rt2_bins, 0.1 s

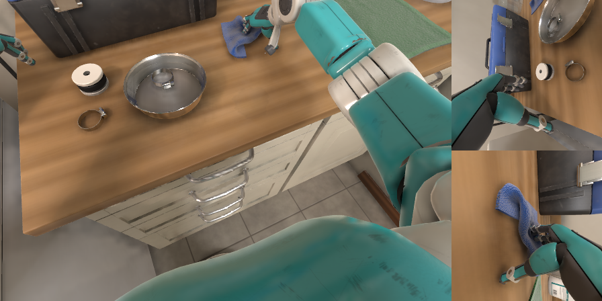R 499 -303 10, 22 -32 -92, 89 46 5, 63, tips 10 -8 81, 15 77 79, 3 77 80, -8 71 80, -19 68 68. L 429 138 127, 25 21 -95, -71 70 -3, 63, tips 10 8 81, 14 -69 82, 3 -70 83, -8 -70 80, -19 -69 68. Camera 98 -28 350, 44 -20 -88, -42 -91 0

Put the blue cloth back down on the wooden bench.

0 128 128 128 128 128 128 0 128 128 128 128 127 128 128 126 128 128 128 128 128 128 128 128 128 128 128 128 128 0 128 128 128 128 128 128 128 128 128 128 128 128 128 128 128
